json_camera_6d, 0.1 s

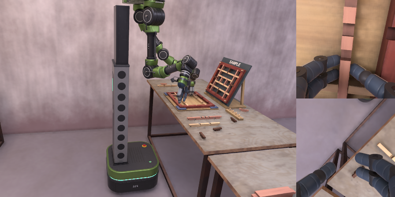R 206 8 1327, -5 94 35, 50 -27 82, 28, tips 0 -23 145, 12 22 147, -12 22 147. L 409 -41 2088, -5 95 29, -22 -30 93, 11, tips 0 13 145, 12 -15 146, -12 -15 147. Base. Camera 677, 5 -94 -34
{"right": {"position": [0.206, 0.008, 1.327], "rotation": [-0.864, -0.217, 0.455, 0.501, -0.274, 0.821], "gripper": 0.028, "thumb": [0.000, -0.023, 0.145], "index": [0.012, 0.022, 0.147], "middle": [-0.012, 0.022, 0.147]}, "left": {"position": [0.409, -0.041, 2.088], "rotation": [-0.975, 0.013, -0.222, -0.216, -0.297, 0.930], "gripper": 0.011, "thumb": [0.000, 0.013, 0.145], "index": [0.012, -0.015, 0.146], "middle": [-0.012, -0.015, 0.147]}, "base": [0.000, 0.000, 0.000]}

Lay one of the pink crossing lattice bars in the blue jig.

{"right": {"position": [0.206, 0.008, 1.328], "rotation": [-0.864, -0.216, 0.455, 0.501, -0.274, 0.821], "gripper": 0.015, "thumb": [0.000, -0.013, 0.142], "index": [0.012, 0.014, 0.145], "middle": [-0.012, 0.014, 0.145]}, "left": {"position": [0.409, -0.039, 2.088], "rotation": [-0.975, 0.011, -0.223, -0.216, -0.296, 0.930], "gripper": 0.019, "thumb": [0.000, 0.018, 0.146], "index": [0.012, -0.019, 0.146], "middle": [-0.012, -0.019, 0.147]}, "base": [0.000, 0.000, 0.000]}
